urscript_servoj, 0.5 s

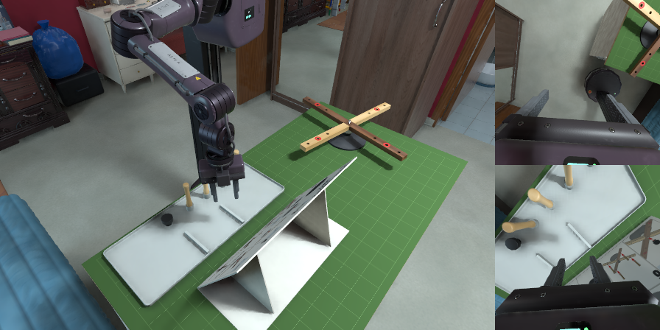R joints 64 91 -82 84 -69 3 -45, 369 -583 126, 5 1 -100, 78 62 5, 46. L joints 14 120 -2 123 -84 31 120, 338 403 361, 0 0 -100, 0 -100 0, 110. Torso joints 860. Base. Camera 711 -1063 761, -37 65 -67, 87 49 0
servoj([1.1234, 1.5861, -1.4332, 1.4614, -1.2115, 0.0552, -0.7841]) # right
rq_move(148) # right
servoj([0.2405, 2.0988, -0.0429, 2.1445, -1.4577, 0.5490, 2.0982]) # left
rq_move(0) # left
set_torso([0.860])
set_base([0.000, 0.000, 0.0000])

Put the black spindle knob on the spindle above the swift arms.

servoj([1.0636, 1.6843, -1.4609, 1.4266, -1.1183, 0.1257, -1.2290]) # right
servoj([0.2386, 2.0991, -0.0420, 2.1436, -1.4572, 0.5489, 2.0982]) # left
